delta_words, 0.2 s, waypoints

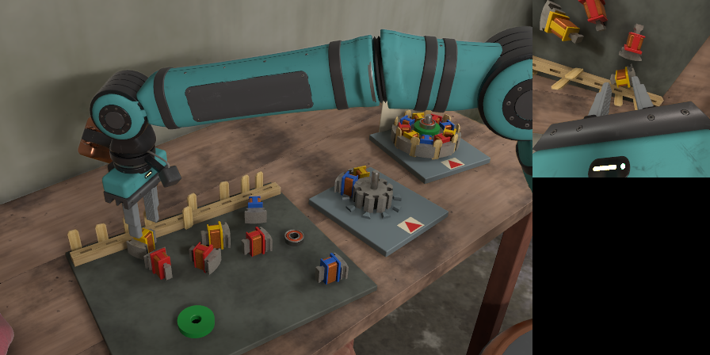R -206 631 772, 0 100 0, -45 0 -90, 37. Camera 710, 0 57 82, 100 0 0

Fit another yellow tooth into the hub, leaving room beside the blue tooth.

R left 3 near 2 cw 2 open 1
